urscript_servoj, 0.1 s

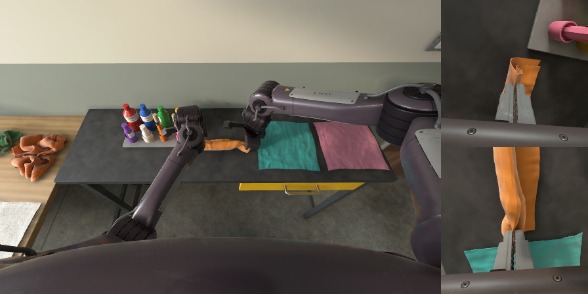R joints 80 25 -107 80 -61 -16 54, 552 -111 930, 22 0 -98, 98 0 22, 2. L joints 16 -3 -25 84 35 -88 -91, 551 90 931, 22 0 -98, 97 14 22, 2. Torso joints 871. Base. Head 0 57. Camera 126 -1 1568, 54 0 -84, 0 -100 0
servoj([1.3972, 0.4370, -1.8599, 1.4030, -1.0586, -0.2807, 0.9432]) # right
rq_move(249) # right
servoj([0.2877, -0.0499, -0.4413, 1.4727, 0.6068, -1.5439, -1.5905]) # left
rq_move(250) # left
set_torso([0.871])
set_base([0.000, 0.000, 0.0000])
set_head([-0.0004, 1.0016])

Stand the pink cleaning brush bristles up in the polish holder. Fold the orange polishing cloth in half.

servoj([1.3693, 0.4845, -1.8852, 1.5090, -0.9877, -0.4017, 0.9723]) # right
rq_move(246) # right
servoj([0.1926, -0.0303, -0.4636, 1.5505, 0.6195, -1.4502, -1.5842]) # left
set_base([0.000, 0.000, -0.0002])
set_head([0.0009, 1.0014])
